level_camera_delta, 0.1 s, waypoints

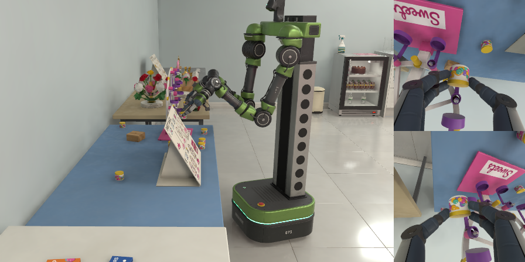R -63 537 2421, -63 73 -27, 35 -5 -93, 31, tips 0 -24 145, 12 24 146, -12 24 147. L -71 532 2110, -74 67 2, 0 4 -100, 31, tips 0 23 145, 12 -25 146, -12 -25 146. Base. Camera 706, 0 29 96, 100 0 0

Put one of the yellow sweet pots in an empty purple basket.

R499493474500495501485t500511497i500492498m500490498 L500499500500500500485t500490497i500508498m500510497 B500499500
